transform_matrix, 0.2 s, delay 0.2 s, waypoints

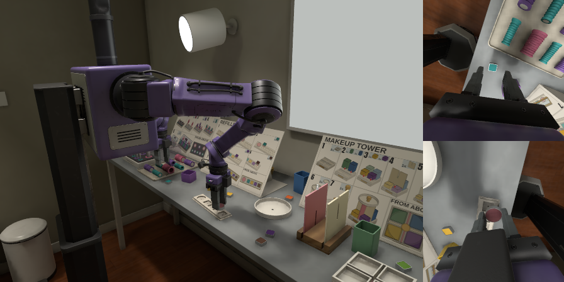R 354 -130 60, -1 -1 -100, -92 -40 1, 36. L 311 298 111, 0 0 -100, 94 35 0, 44. Base. Camera -150 -916 570, 50 82 -28, 85 -53 -4
right matrix: 0.397 -0.918 -0.007 0.354 -0.918 -0.397 -0.008 -0.130 0.005 0.009 -1.000 0.060; gripper: 0.036
left matrix: -0.350 0.937 -0.001 0.311 0.937 0.350 0.001 0.298 0.002 0.000 -1.000 0.111; gripper: 0.044
base: 0.000 0.000 0.000

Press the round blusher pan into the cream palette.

right matrix: 0.126 -0.992 -0.004 0.365 -0.992 -0.126 -0.004 -0.019 0.003 0.004 -1.000 0.060; gripper: 0.026
left matrix: -0.358 0.934 0.000 0.311 0.934 0.358 0.001 0.298 0.000 0.001 -1.000 0.112
base: -0.001 0.000 0.001
